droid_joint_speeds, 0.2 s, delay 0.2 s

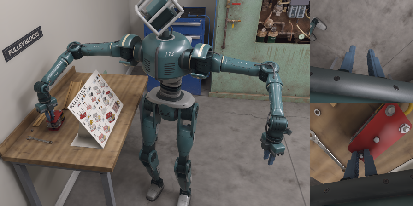R joints 92 74 -115 72 -82 68 -80, 431 -561 85, 0 0 -100, -97 24 0, 13. L joints 92 96 -110 84 -88 72 -66, 309 622 101, 0 0 -100, 80 60 0, 26. Torso joints 493. Base. Camera 1339 565 1042, -75 -37 -56, -42 91 -4

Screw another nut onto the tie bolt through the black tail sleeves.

[-0.04, 0.00, 0.05, 0.00, -0.02, 0.01, 1.62, 0.92, 0.00, 0.00, 0.00, 0.00, 0.00, 0.00, 0.00, 0.76, 0.000, 0.000, 0.000, 0.00]
